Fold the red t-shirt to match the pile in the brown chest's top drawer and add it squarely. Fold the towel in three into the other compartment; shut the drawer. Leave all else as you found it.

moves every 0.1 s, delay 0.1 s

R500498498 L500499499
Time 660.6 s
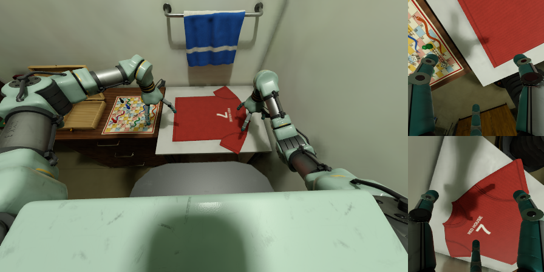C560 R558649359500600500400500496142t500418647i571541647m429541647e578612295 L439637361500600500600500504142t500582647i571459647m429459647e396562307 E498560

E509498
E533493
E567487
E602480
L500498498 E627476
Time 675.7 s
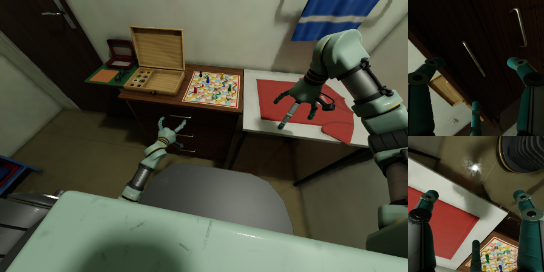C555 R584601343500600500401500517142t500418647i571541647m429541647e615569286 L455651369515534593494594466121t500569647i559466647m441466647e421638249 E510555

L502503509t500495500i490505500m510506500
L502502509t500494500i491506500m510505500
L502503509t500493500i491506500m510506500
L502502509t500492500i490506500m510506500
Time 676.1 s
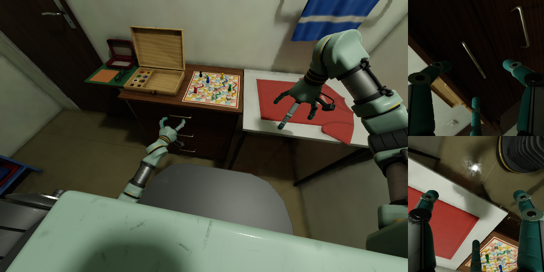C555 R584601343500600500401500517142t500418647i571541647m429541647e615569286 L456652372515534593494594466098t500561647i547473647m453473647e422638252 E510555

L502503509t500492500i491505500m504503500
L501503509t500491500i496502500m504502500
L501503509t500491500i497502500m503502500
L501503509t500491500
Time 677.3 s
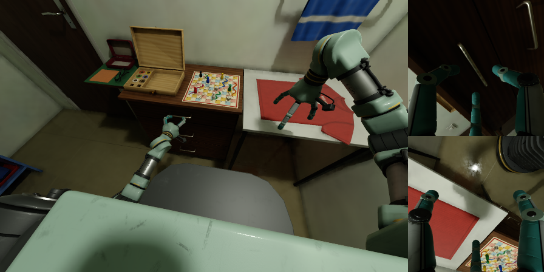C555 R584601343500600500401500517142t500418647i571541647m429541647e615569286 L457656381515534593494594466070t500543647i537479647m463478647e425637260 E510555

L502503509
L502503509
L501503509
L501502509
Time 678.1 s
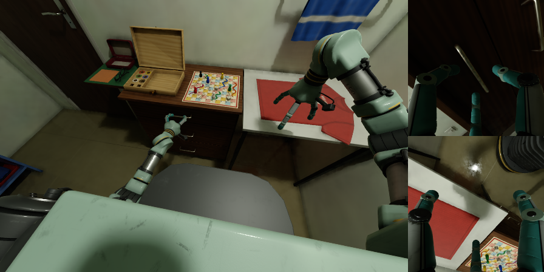C555 R584601343500600500401500517142t500418647i571541647m429541647e615569286 L458658386515534593494594466070t500543647i537479647m463478647e427636265 E510555

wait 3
L500499502
L500500504
L501501506
L501501506
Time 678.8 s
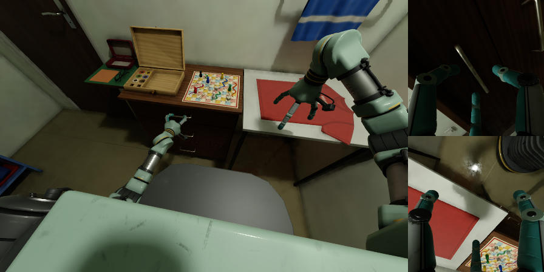C555 R584601343500600500401500517142t500418647i571541647m429541647e615569286 L458658387515534593494594466070t500543647i537479647m463478647e427636266 E510555

L501501506
L501501506
L501501507
L501501507
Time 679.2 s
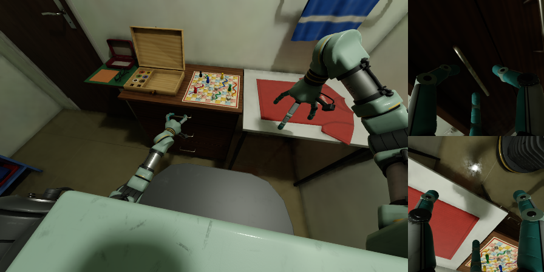C555 R584601343500600500401500517142t500418647i571541647m429541647e615569286 L459659389515534593494594466070t500543647i537479647m463478647e428636268 E510555

L500501507499500500500
L501501507
L500501507
L500501507
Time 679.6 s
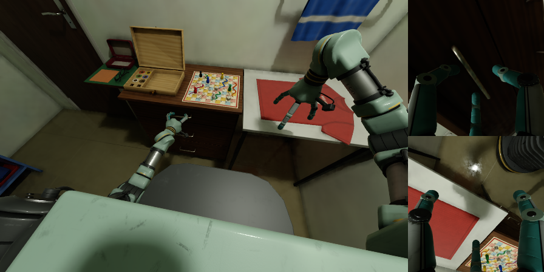C555 R584601343500600500401500517142t500418647i571541647m429541647e615569286 L459660392515535592494594466070t500543647i537479647m463478647e429635270 E510555

L501501507
L501501507
L501502506
L501501507
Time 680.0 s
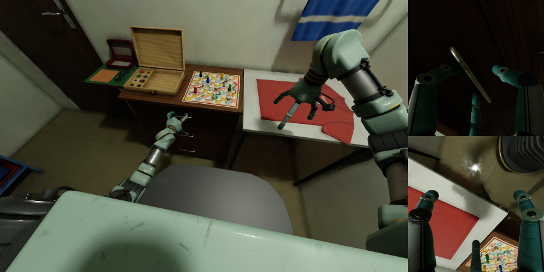C555 R584601343500600500401500517142t500418647i571541647m429541647e615569286 L459661394515535592494594466070t500543647i537479647m463478647e430634273 E510555

L501501507
L500500506
L500500503
hold
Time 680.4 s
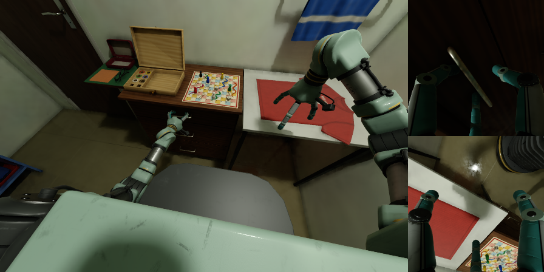C555 R584601342500600500401500517142t500418647i571541647m429541647e615569286 L460661396515535592494594466070t500543647i537479647m463478647e430634274 E510555

hold
Lt500499500i499501500m501501500
Lt500494500i495503500m504503500
hold
Lt500494500i495503500m505503500
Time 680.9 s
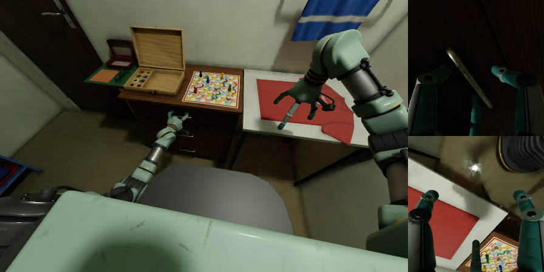C555 R584601342500600500401500517142t500418647i571541647m429541647e615569286 L460661397515535592494594466062t500539647i533481647m466480647e430634275 E510555

Lt500494500i495503500m505502500
Lt500494500i495503500m505502500
Lt500494500i495503500m505503500
Lt500494500i495503500m505503500
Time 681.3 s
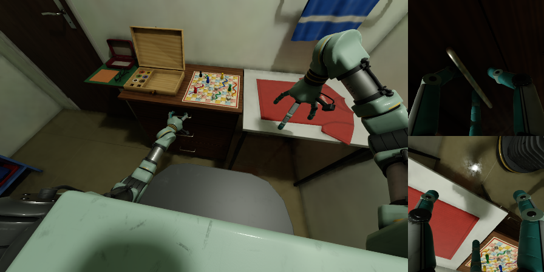C555 R584601342500600500401500517142t500418647i571541647m429541647e615569286 L460661397515535592494594466049t500531647i528484647m471483647e430634275 E510555

Lt500494500i495503500m505503500
Lt500494500i495503500m505503500
Lt500494500i495503500m505503500
Lt500494500i495503500m505503500
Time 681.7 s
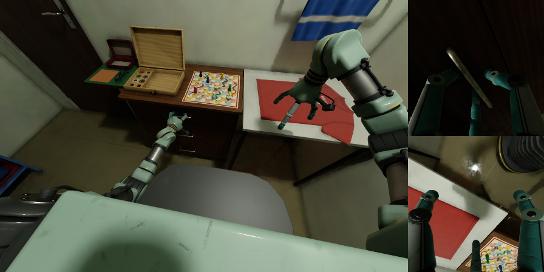C555 R584601342500600500401500517142t500418647i571541647m429541647e615569286 L460661397515535592494594466035t500524647i522487647m477487647e430634275 E510555

Lt500494500i495503500m505503500
Lt500494500i495503500m505503500
Lt500494500i495503500m505503500
Lt500494500i495503500m505503500
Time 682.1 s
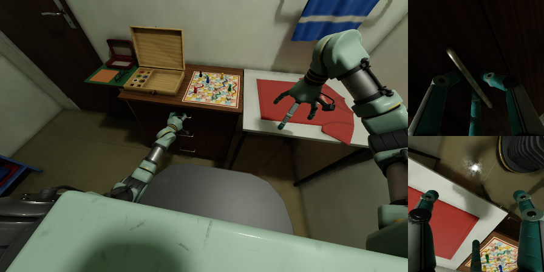C555 R584601342500600500401500517142t500418647i571541647m429541647e615569286 L460661397515535592494594466021t500516647i516491647m483490647e430634275 E510555

Lt500494500i495503500m505503500
Lt500494499i495503499m505503499
Lt500494499i494503499m505503499
Lt500494500i494503500m505503500
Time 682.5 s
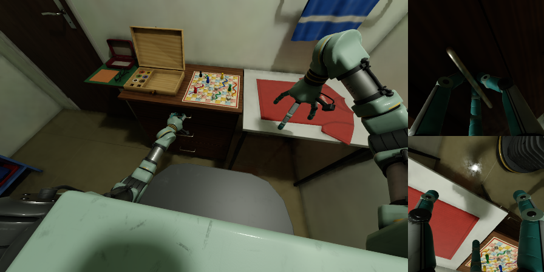C555 R584601342500600500401500517142t500418647i571541647m429541647e615569286 L460661397515535592494594466007t500508646i511493647m488493647e430634275 E510555

Li495503500m504503500
Li495504499m505503500
Li495504498m506504499
Lt500498499i496504498m503502498
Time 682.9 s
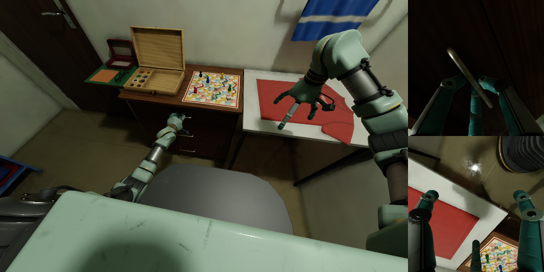C555 R584601343500600500401500517142t500418647i571541647m429541647e615569286 L460661397515535592494594466001t500506647i507494648m492494648e430634275 E510555

Lt500495497i493506496m506504496
hold
hold
Lt500483490i478515484m521514485
Lt500472480i466522467m533521469
Lt500467474i462524458m537523460
hold
Lm536523461
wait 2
L499499497
L499499494
L498499492
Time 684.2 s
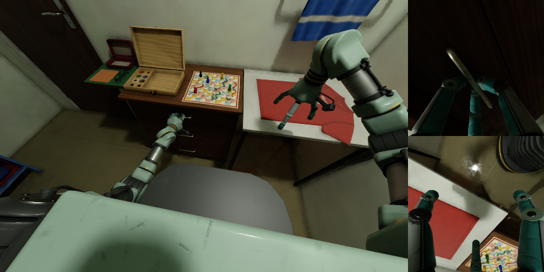C555 R584601342500600500401500517142t500418647i571541647m429541647e615569286 L460661397515535592494594466000t500502646i505494647m495494646e430634275 E510555

L498499490
L497499487
L496499482
L496499477
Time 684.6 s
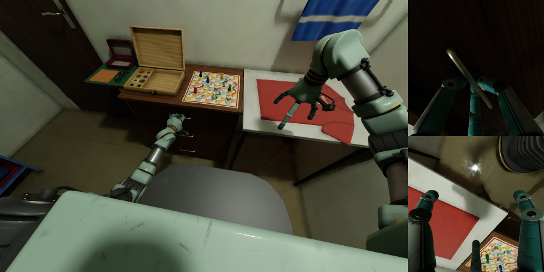C555 R584601342500600500401500517142t500418647i571541647m429541647e615569286 L459661394515535592494594465000t500502646i505494647m495494646e429635272 E510555

L495499474
L495499473
L495499473
L495499473
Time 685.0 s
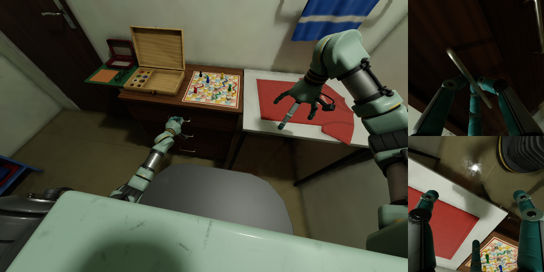C555 R584601342500600500401500517142t500418647i571541647m429541647e615569286 L458661387515535592494594465000t500502646i505494647m495494646e427636265 E510555

L495499473
L494499472
L494499472
L494499472
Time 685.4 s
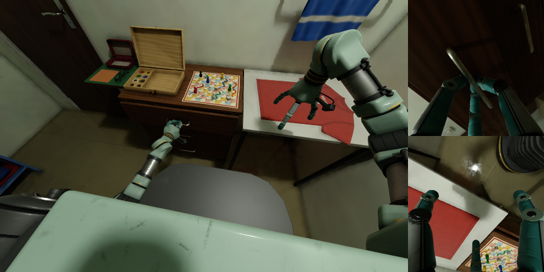C555 R584601342500600500401500517142t500418647i571541647m429541647e615569286 L457661380516535592494594465000t500502646i505494647m495494646e425638257 E510555

L495499473
L495499473
L495499473
L494499473
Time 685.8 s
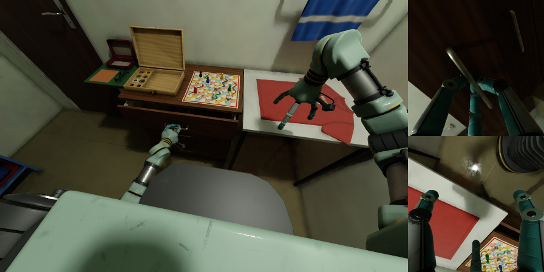C555 R584601343500600500401500517142t500418647i571541647m429541647e615569286 L455661372515535592494594465000t500502646i505494647m495494646e424638250 E510555

L494499473
L494499473
L494499473
L494499473
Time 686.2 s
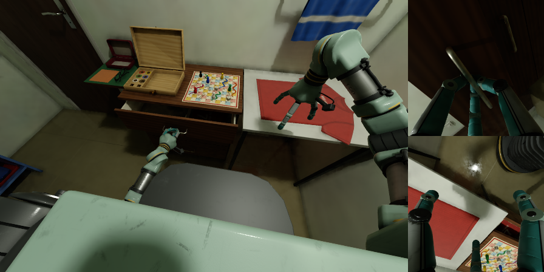C555 R584601343500600500401500517142t500418647i571541647m429541647e615569286 L454661365515535592494594465000t500502646i505494647m495494646e422638242 E510555

L494499473
L494499473
L494500473
L494500473
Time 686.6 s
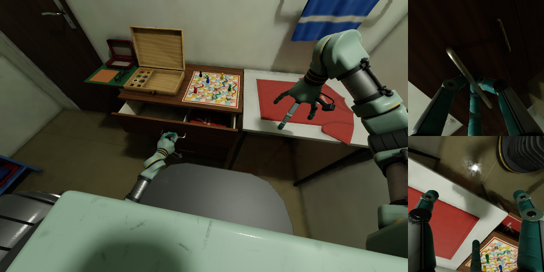C555 R584601343500600500401500517142t500418647i571541647m429541647e615569286 L453661357516535592494594465000t500502646i505494647m495494646e421638235 E510555

L494500473
L494500472
L494499473
L495499477
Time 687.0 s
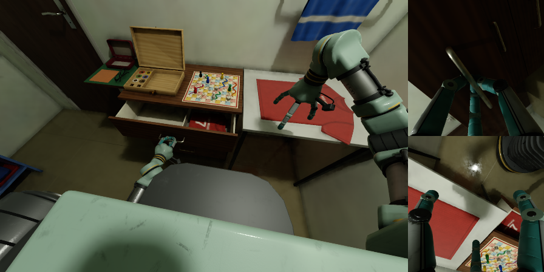C555 R584601343500600500401500517142t500418647i571541647m429541647e615569286 L451662350516535592494594466000t500502646i505494647m495494646e420637227 E510555

hold
hold
hold
hold
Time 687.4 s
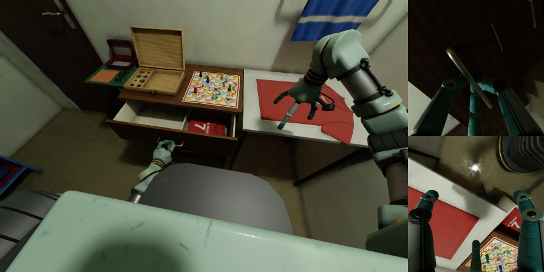C555 R584601343500600500401500517142t500418647i571541647m429541647e615569286 L451662346516535592494594465000t500502646i505494647m495494646e420636224 E510555

L499500497
L498499495
L498499493
L497499491
L497500490
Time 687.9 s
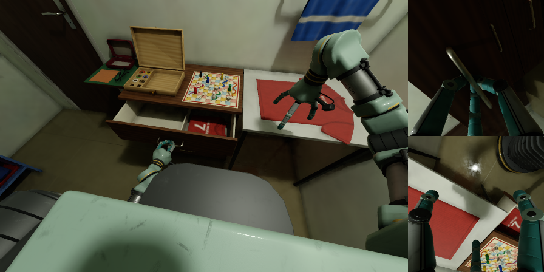C555 R584601343500600500401500517142t500418647i571541647m429541647e615569286 L450661345516535592494594466000t500502646i505494647m495494646e420636223 E510555

L497500490
L497500490
L497499490
L498499490
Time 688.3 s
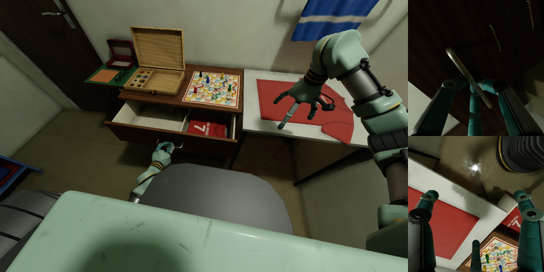C555 R584601343500600500401500517142t500418647i571541647m429541647e615569286 L450662342515535592494594466000t500502646i505494647m495494646e419635221 E510555

L498499490
L498500490
L497500490
L497499490
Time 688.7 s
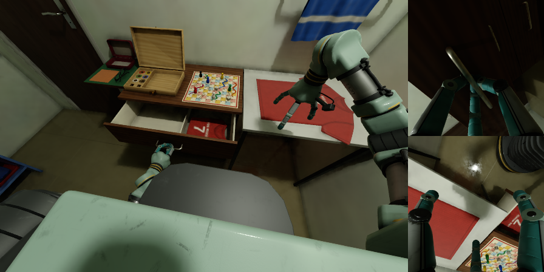C555 R584601343500600500401500517142t500418647i571541647m429541647e615569286 L450662340515535592494594466000t500502646i505494647m495494646e419635218 E510555

L497499489
L497499489
L497500489
L498499490
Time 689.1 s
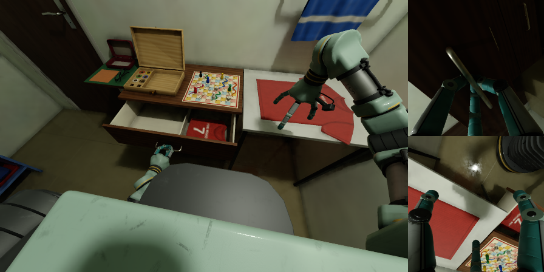C555 R584601343500600500401500517142t500418647i571541647m429541647e615569286 L449662337516535592494594465000t500502646i505494647m495494646e419634215 E510555

L498500490
L498499490
L497500490
L497499490
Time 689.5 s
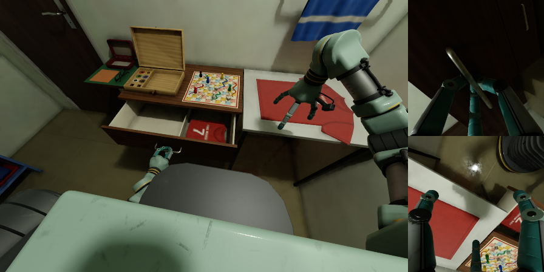C555 R584601343500600500401500517142t500418647i571541647m429541647e615569286 L449662335515535592494594465000t500502646i505494647m495494646e419633213 E510555

L497499490
L498499490
L498500490
L498500490
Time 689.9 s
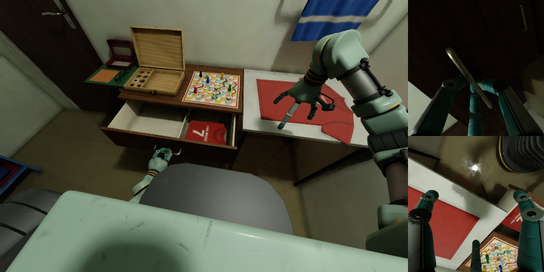C555 R584601343500600500401500517142t500418647i571541647m429541647e615569286 L448662332515535592494594465000t500502646i505494647m495494646e419632211 E510555

L498500490
L498499489
L498499489
L498499489
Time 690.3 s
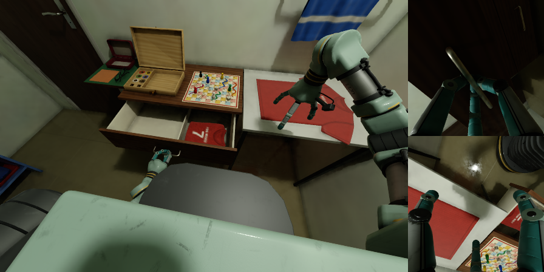C555 R584601343500600500401500517142t500418647i571541647m429541647e615569286 L448662330515535592494594465000t500502646i505494647m495494646e419631208 E510555

L498500490
L498500490
L498500490
L498499489
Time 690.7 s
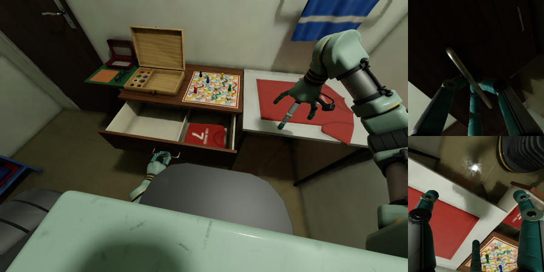C555 R584601343500600500401500517142t500418647i571541647m429541647e615569286 L448662328516535592494594466000t500502646i505494647m495494646e419630206 E510555

L498499489
L498499490
L498500490
L498500490
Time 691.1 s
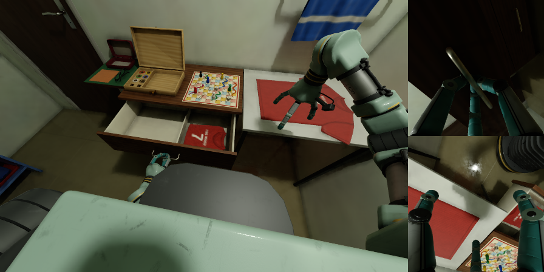C555 R584601343500600500401500517142t500418647i571541647m429541647e615569286 L447662325515535592494594465000t500502646i505494647m495494646e419629203 E510555

L498500490
L498499490
L498499489
L498499489
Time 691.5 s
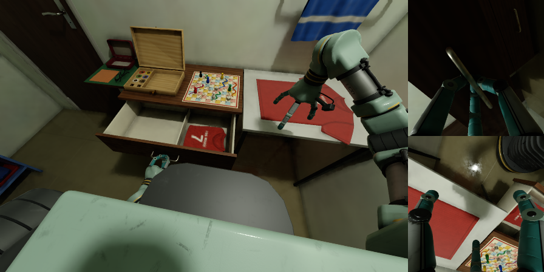C555 R584601343500600500401500517142t500418647i571541647m429541647e615569286 L447662323515535592494594466000t500502646i505494647m495494646e419628201 E510555

L498500489
L498500490
L498500490
L498499490
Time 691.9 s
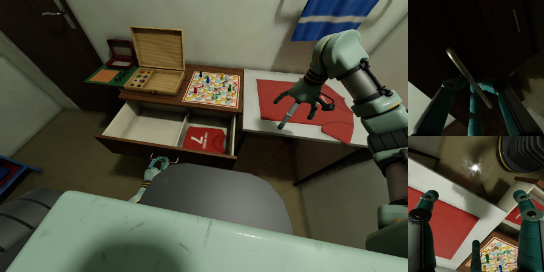C555 R584601343500600500401500517142t500418647i571541647m429541647e615569286 L446662320515535592494594466000t500502646i505494647m495494646e419627199 E510555

L498499489
L498499490
L498500490
L498500490
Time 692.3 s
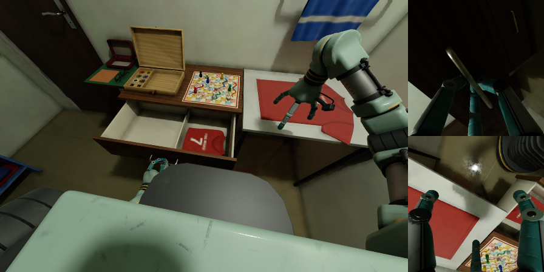C555 R584601343500600500401500517142t500418647i571541647m429541647e615569287 L446662318515535592494594465000t500502646i505494647m495494646e419625196 E510555

L498500489
L498499489
L498499490
L498500489
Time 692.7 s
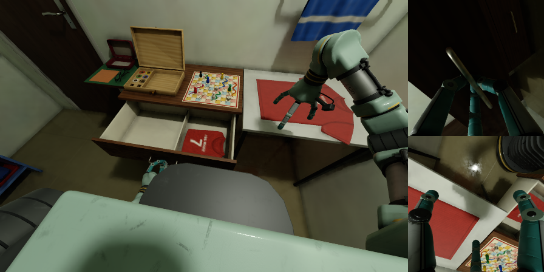C555 R584601343500600500401500517142t500418647i571541647m429541647e615569286 L445662316516535592494594466000t500502646i505494647m495494646e420624195 E510555

L497500487
L500499499
hold
hold
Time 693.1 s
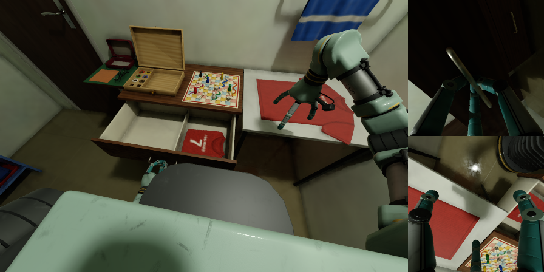C555 R584601342500600500401500517142t500418647i571541647m429541647e615569286 L445662315516535592494594466000t500502646i505494647m495494646e419624194 E510555

L499499499
hold
hold
L499500499t500483489i478515483m521514484
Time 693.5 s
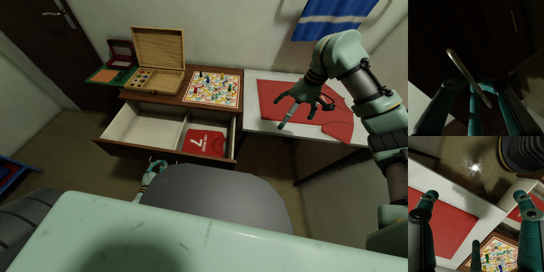C555 R584601343500600500401500517142t500418647i571541647m429541647e615569286 L446662316516535592494594465000t500502646i505494647m495494646e419625195 E510555

L499500500t500501500i499500500m501500500
Lt500501500i501499500m499499500
L500499501t500502499i502499499m498499499
L500499501t500503499i502499499m498499499
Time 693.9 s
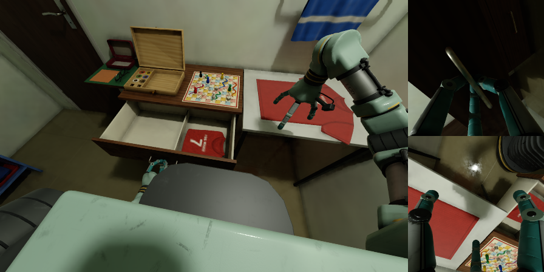C555 R584601343500600500401500517142t500418647i571541647m429541647e615569287 L445662316515535592494594465002t500504646i507491648m492492647e420625195 E510555

Lt500509500i506498499m494498499
Lt500517501i513495499m487495500
Lt500523501i519492500m480491501
Lt500524500i520491500m479490500
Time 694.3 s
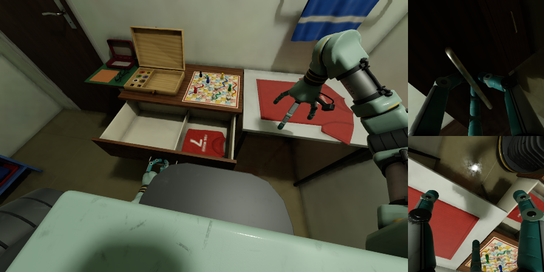C555 R584601343500600500401500517142t500418647i571541647m429541647e615569287 L446662316515535592494594465029t500522646i518487646m481487646e420625195 E510555

Lt500516500m487494500
Lm493497500
Li505498500
Lt500501500
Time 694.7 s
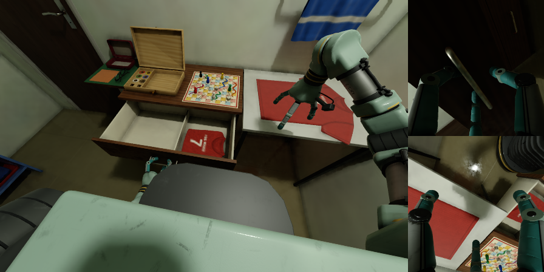C555 R584601343500600500401500517142t500418647i571541647m429541647e615569287 L446662316515535592494594466058t500537647i532482646m468481647e420625195 E510555

Li503498500
hold
Li503498501
hold
Li502499501
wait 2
L499498496
L497496492
L496495487
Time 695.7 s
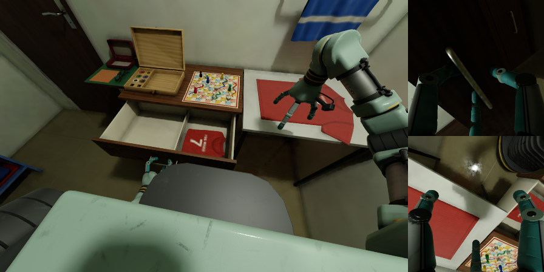C555 R584601343500600500401500517142t500418647i571541647m429541647e615569287 L445661316516535592494594466061t500538646i534481647m467481647e419624195 E510555

L495494485i499500500
L495494484
L495494485
L496494485
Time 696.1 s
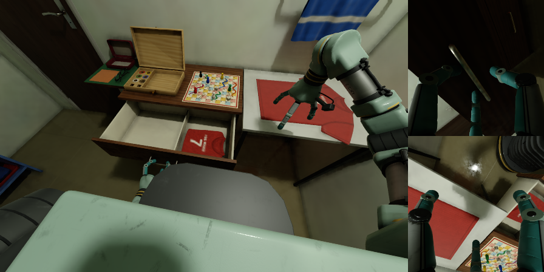C555 R584601343500600500401500517142t500418647i571541647m429541647e615569287 L444660311515535592494594465061t500538646i534480647m467481647e419621191 E510555

L495493486
L491489488
L486485491
L482481493
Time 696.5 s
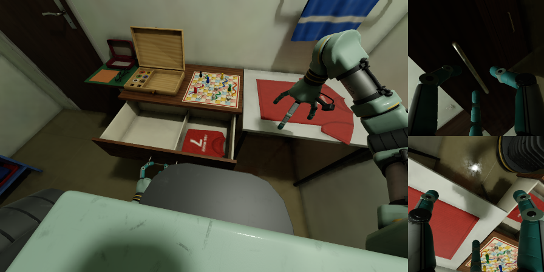C555 R584601343500600500401500517142t500418647i571541647m429541647e615569287 L442657308515535592494594465061t500538646i534481647m467481647e417618187 E510555

L480480494
L480479494
L481479495
L486484496
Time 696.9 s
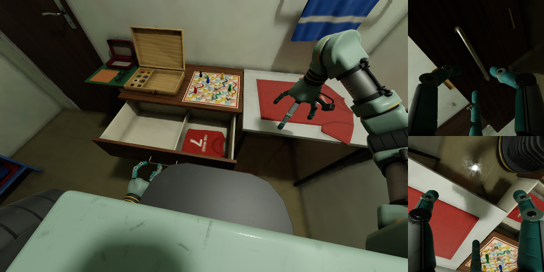C555 R584601343500600500401500517142t500418647i571541647m429541647e615569287 L436651306516535592494594465061t500538646i534481647m467481647e410613185 E510555

hold
hold
hold
hold
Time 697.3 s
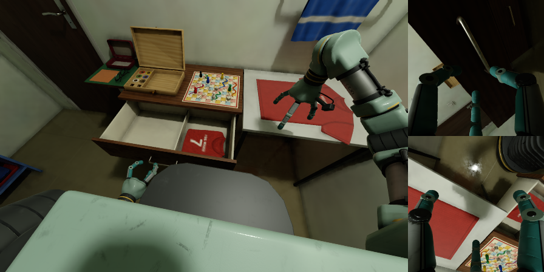C555 R584601343500600500401500517142t500418647i571541647m429541647e615569287 L434649306515535592494594466061t500538646i534481647m467481647e408611185 E510555

hold
L499498499
R500499499e499501500 L499496499e499497501
L500493499e499495501
Re497501499 L500490499e499491501
Re497500499 L500488499e500489501
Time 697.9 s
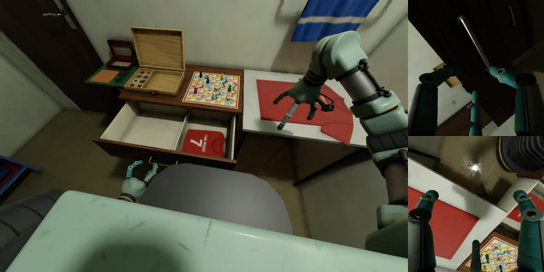C555 R584602343500600500401500517142t500418647i571541647m429541647e615570287 L434649305515535592494594466061t500538646i534481647m467481647e408611185 E510555

R499499499e496500499 L500485499e500486501
Re495500498 L500483500e500484501
Re494500498 L500480500e500481501
R500500499e493500497 L500477500e500478501
